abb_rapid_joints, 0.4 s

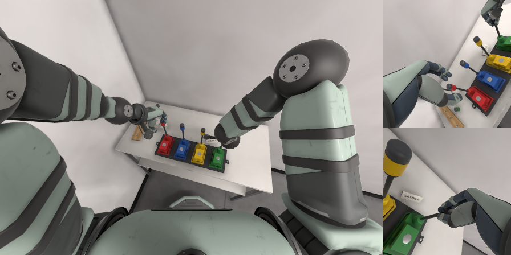R joints 129 -2 29 129 48 23 51, 433 -165 984, -1 0 -100, 90 -44 -1, 1, tips 13 31 104, 20 43 105, 5 45 106, -8 35 50. L joints 165 -16 -12 136 -36 4 -23, 420 130 1132, 0 1 -100, -86 51 1, 41, tips 13 -12 104, 20 -66 105, 6 -66 105, -9 -34 55. Torso joints 835. Base. Head 0 56. Camera 126 0 1556, 56 0 -83, 0 -100 0
T_ROB_R: MoveAbsJ [128.7,-1.7,28.5,129.5,48.3,22.8,50.5], vmax, fine, tool0;
T_ROB_R: g_MoveTo 0.8;
T_ROB_R: Set_thumb [12.6,30.6,104.0];
T_ROB_R: Set_index [19.7,42.5,105.1];
T_ROB_R: Set_middle [5.2,45.5,105.7];
T_ROB_R: Set_ring [-8.1,35.1,49.7];
T_ROB_L: MoveAbsJ [164.7,-16.2,-11.6,135.8,-36.5,3.7,-23.4], vmax, fine, tool0;
T_ROB_L: g_MoveTo 41.3;
T_ROB_L: Set_thumb [12.9,-12.1,104.2];
T_ROB_L: Set_index [19.8,-65.9,105.3];
T_ROB_L: Set_middle [5.5,-66.2,105.2];
T_ROB_L: Set_ring [-8.7,-33.6,55.2];
Set_torso [835.0];
Set_base [0.0,0.0,0.0];
Set_head [-0.1,56.0];

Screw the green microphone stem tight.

T_ROB_R: MoveAbsJ [122.3,-8.7,34.5,109.1,63.6,-16.6,87.4], vmax, fine, tool0;
T_ROB_R: g_MoveTo 0.0;
T_ROB_R: Set_thumb [13.6,33.6,102.9];
T_ROB_R: Set_index [19.2,40.8,104.6];
T_ROB_R: Set_middle [4.9,41.2,104.0];
T_ROB_R: Set_ring [-8.6,35.1,49.6];
T_ROB_L: MoveAbsJ [164.7,-16.2,-11.5,135.7,-36.5,3.7,-23.3], vmax, fine, tool0;
T_ROB_L: g_MoveTo 41.5;
T_ROB_L: Set_thumb [13.6,-12.1,104.2];
T_ROB_L: Set_index [20.0,-65.5,105.4];
T_ROB_L: Set_middle [5.6,-66.2,104.9];
T_ROB_L: Set_ring [-8.8,-33.7,55.1];
Set_base [-0.1,-0.1,0.0];
